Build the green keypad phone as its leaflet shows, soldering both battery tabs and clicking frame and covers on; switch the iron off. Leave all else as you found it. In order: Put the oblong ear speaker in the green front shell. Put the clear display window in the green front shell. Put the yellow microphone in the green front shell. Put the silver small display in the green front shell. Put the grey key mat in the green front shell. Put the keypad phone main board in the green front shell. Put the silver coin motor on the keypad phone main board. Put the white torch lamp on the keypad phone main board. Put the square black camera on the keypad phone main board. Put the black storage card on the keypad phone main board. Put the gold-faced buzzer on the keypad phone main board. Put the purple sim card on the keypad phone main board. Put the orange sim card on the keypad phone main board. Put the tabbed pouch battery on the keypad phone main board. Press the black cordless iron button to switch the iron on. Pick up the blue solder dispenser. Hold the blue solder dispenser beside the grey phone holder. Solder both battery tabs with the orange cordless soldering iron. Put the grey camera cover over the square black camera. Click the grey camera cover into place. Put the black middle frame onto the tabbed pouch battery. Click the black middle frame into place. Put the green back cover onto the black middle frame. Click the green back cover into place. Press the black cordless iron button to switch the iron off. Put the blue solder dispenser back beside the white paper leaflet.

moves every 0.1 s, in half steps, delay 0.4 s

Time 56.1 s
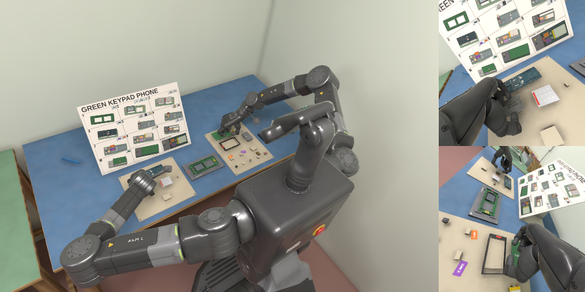C547 R538740494500600501402500480012t517528606i518567608m506544574r490540566l478539560e614642475 L455746421515598510558500418020t516479607i517431608m506456568r490458560l479459554e441679321

L603498562502504501500e515534602
L603498562502506501500
L602498564
L598498561502504501500
L587500554e539524590
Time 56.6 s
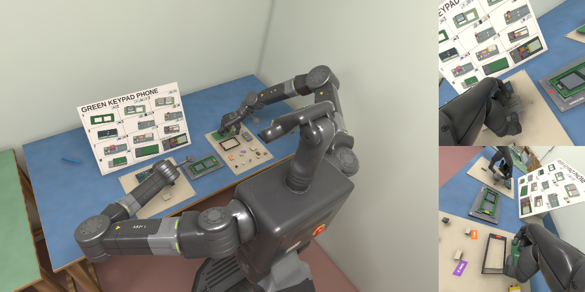C547 R538740495500600501402500480012t517528606i518567608m506544574r490540566l478539560e614642475 L476745434514598510556500417020t516479607i517431608m506456568r490458560l479459554e441686339

L575504546502504501500e538518577
L553512532
L536520518
L516514508
L506506502
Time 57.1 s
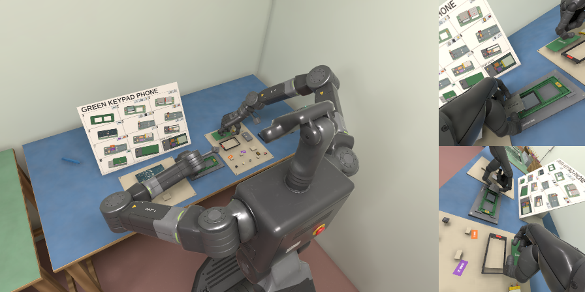C547 R539740495500600501402500480012t517528606i518567608m506544574r490540566l478539560e614642475 L498745449514598510553501415020t516479607i517431608m506456568r490458560l479459554e449694363

hold
hold
hold
hold
hold
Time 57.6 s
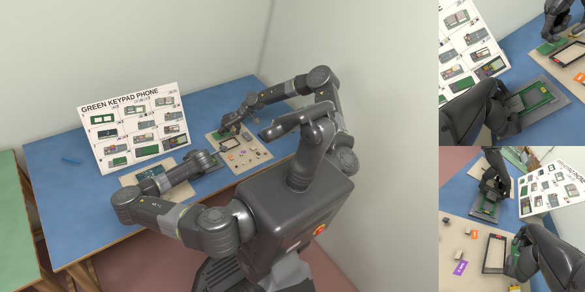C547 R539740495500600501402500480012t517528606i518567608m506544574r490540566l478539560e614642475 L505748453514599510552502415020t516479607i517431608m506456568r490458560l479459554e454697371

L498496496
hold
hold
L501498498
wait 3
Ll500501501
Lt500498498
hold
hold
L499500497504500498500
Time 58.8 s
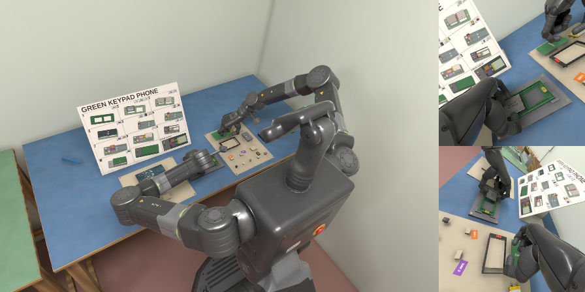C547 R539740495500600501402500480012t517528606i518567608m506544574r490540566l478539560e614642475 L504748452514599510552502415020t516479607i517431608m506456568r490458560l479459554e454697370

L499502497508498495500
L499504497
L501504498
hold
hold
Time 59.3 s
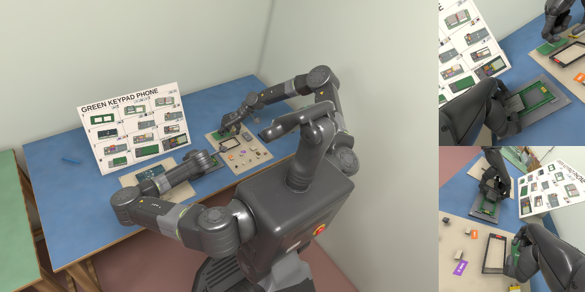C547 R539740495500600501402500480012t517528606i518567608m506544574r490540566l478539560e614642475 L505748452515598512552502415020t517478606i517430608m506456568r490458560l479460555e453697370

hold
Lt500499500i501502499
Lt500499500i500501500
L499496497t500501500i500499500
L499486497t500502500
L498476496i500499500
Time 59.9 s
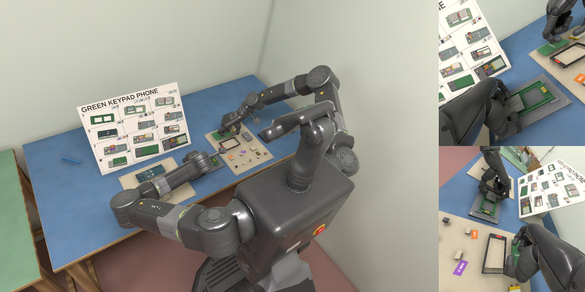C547 R539740495500600501402500480012t517528606i518567608m506544574r490540566l478539560e614642475 L505749452516598514553503415020t517478606i517430608m506456568r490458560l479460555e453698369

L494472494t500501500i500498500m500500502r500500502l500500501
L491476492t500499500m500501504r500501503l500500502
L492484495m500501505r500502503
Li500500499m500500504r500501503l500500502
hold
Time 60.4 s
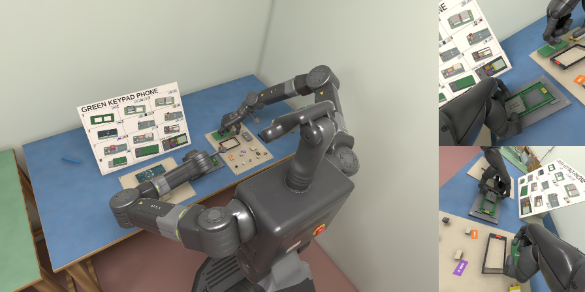C547 R539740495500600501402500480012t517528606i518567608m506544574r490540566l478539560e614642475 L505747452516598514553503415022t517479606i517429608m506456568r490458560l479460555e453698369

Lr500500502l500500502
Lm500500501
Lr500500501
Ll501501501
hold
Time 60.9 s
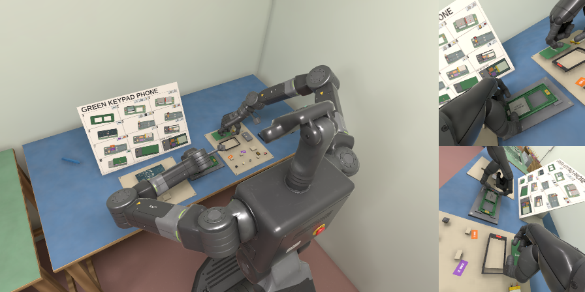C547 R539740495500600501402500480012t517528606i518567608m506544574r490540566l478539560e614642475 L503744452516598514553503415021t517479606i517428607m506456574r490460565l478460558e452696368

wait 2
L501498498500518500500t499505500i499495500
L500500500500536500500e482476484
L500502500498556499500
L502502501497566501500
L502502501497574501500t500501500
L502502501499576502500
L501502503500576500500e490448512
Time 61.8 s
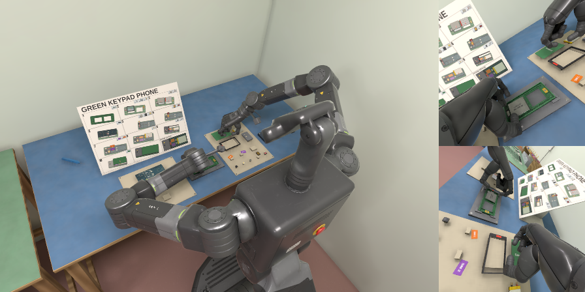C547 R539740495500600501402500480012t517528606i518567608m506544574r490540566l478539560e614642475 L503744452517598512544503410027t516482606i516424607m506456574r490460566l479461560e450694366

L502502504500576500500
L502500504500574500500
L505502503499574502500
L505502503501574503500
L508500503502574501500
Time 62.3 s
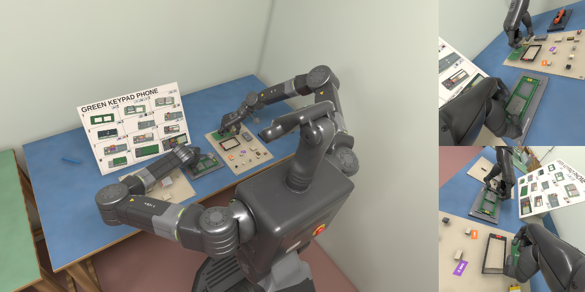C547 R538740495500600501402500480012t517528606i518567608m506544574r490540566l478539560e614642475 L504746452519598498486501401029t516483607i516423607m506456574r490460566l479461560e446684365

L506500502502566501500
L506500499502554501500
L504500498502534501500
L501498498500516500500
L499498497
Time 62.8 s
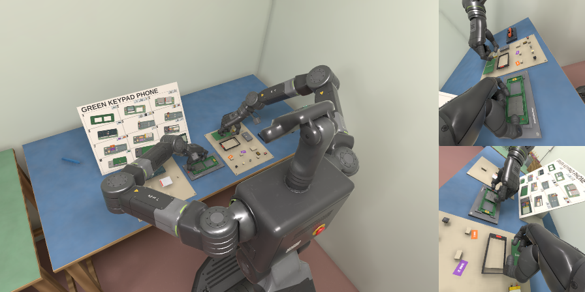C547 R538740495500600501402500480012t517528606i518567608m506544574r490540566l478539560e614642475 L504747453513598488432500426029t516483607i516423607m506456574r490460566l479461560e449683373

hold
hold
hold
hold
hold
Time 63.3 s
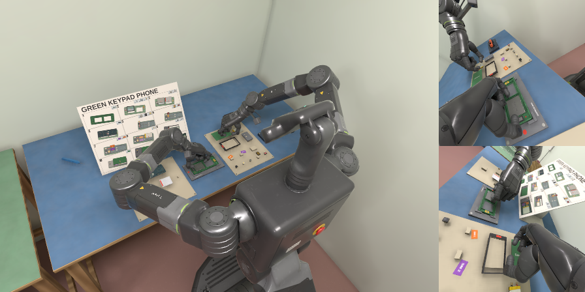C547 R539740495500600501402500480012t517528606i518567608m506544574r490540566l478539560e614642475 L505747453509599486416500446029t516483607i516423607m506456574r490460566l479461560e453685378

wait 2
L501508498
L502514497
L502514497
hold
L503500499
L504498500
L504498500
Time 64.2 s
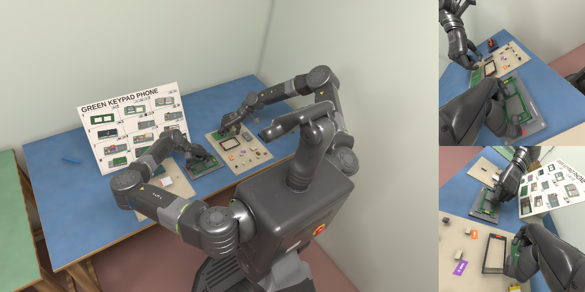C547 R539740495500600501402500480012t517528606i518567608m506544574r490540566l478539560e614642475 L505749453509599486416500446029t516483607i516423607m506456574r490460566l479461560e453686378

L504498500
hold
hold
hold
L499494497
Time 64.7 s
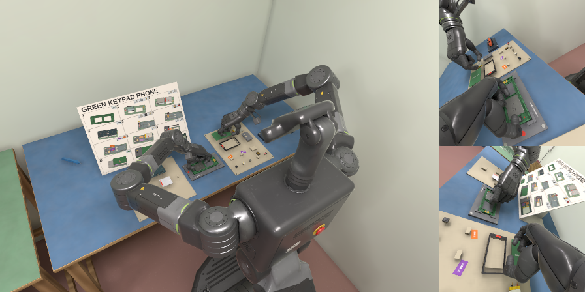C547 R539740495500600501402500480012t517528606i518567608m506544574r490540566l478539560e614642475 L506749453509599486416500446029t516483607i516423607m506456574r490460566l479461560e454687378

L499484497
L498474499
L496470502
L493474507e501482510
hold
L498492503
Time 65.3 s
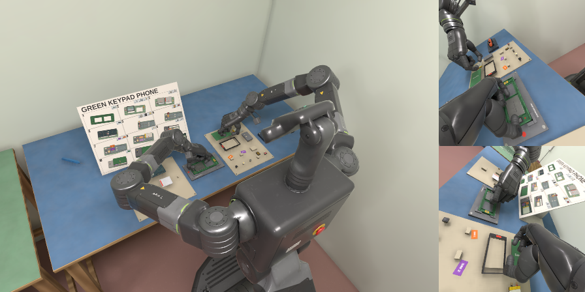C547 R539740495500600501402500480012t517528606i518567608m506544574r490540566l478539560e614642475 L506748453509599486416500446029t516483607i516423607m506456574r490460566l479461560e454686378

hold
hold
hold
L489496488500484500500t500498500i500501500
L474496478500466500500t500496499i500504499m500500497r500499498l500500498
L455496466500446500500t500499500i500501500m500500499r500499500l500500499
